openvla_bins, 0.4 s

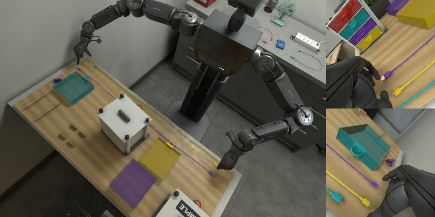R -489 -304 1211, -13 50 85, -60 64 -47, 60, tips 12 -10 103, 13 88 104, 5 37 63, -8 33 57, -18 32 53. L 289 278 991, -13 50 85, 60 -64 47, 15, tips 14 -20 90, 14 -59 91, 5 -37 62, -8 -34 55, -18 -33 50. Base. Camera 1010, 14 -50 -85

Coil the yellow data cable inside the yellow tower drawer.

127 130 133 128 128 128 131 128 139 124 128 116 122 128 128 128 128 129 128 128 129 125 126 131 132 128 128 128 48 128 128 128 128 128 128 128 128 128 128 128 128 128 128 128 128 128 128
